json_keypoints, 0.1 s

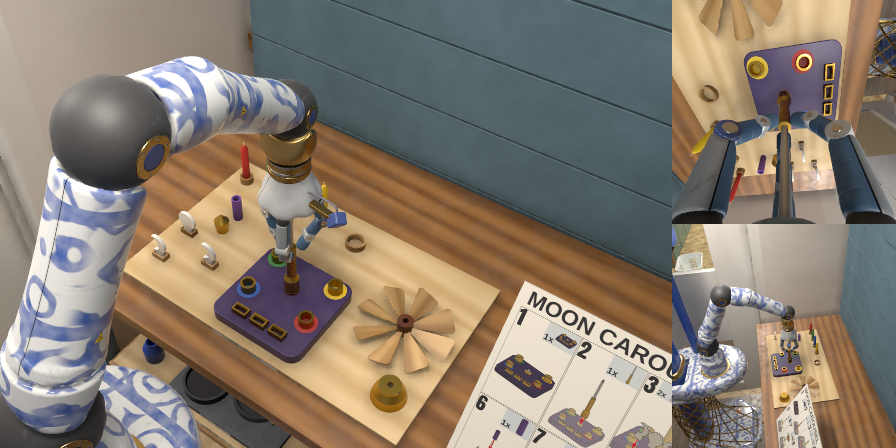R 480 11 141, 0 0 -100, -80 60 0, 17, tips 0 -16 147, 15 8 147, -15 8 147. Camera -69 -437 921, 58 39 -72, 58 -81 3
{"arm": {"points": [480.7, 11.0, 261.0, 495.2, -0.4, 141.0, 465.4, 21.9, 141.1], "thumb": [0.0, -15.9, 146.7], "index": [15.0, 8.3, 146.8], "middle": [-14.7, 8.2, 146.7]}}

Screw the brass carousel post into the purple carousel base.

{"arm": {"points": [480.6, 11.1, 259.1, 487.9, 4.6, 139.1, 472.3, 17.1, 139.1], "thumb": [0.0, -10.9, 146.7], "index": [10.0, 6.3, 146.8], "middle": [-9.7, 6.2, 146.7]}}
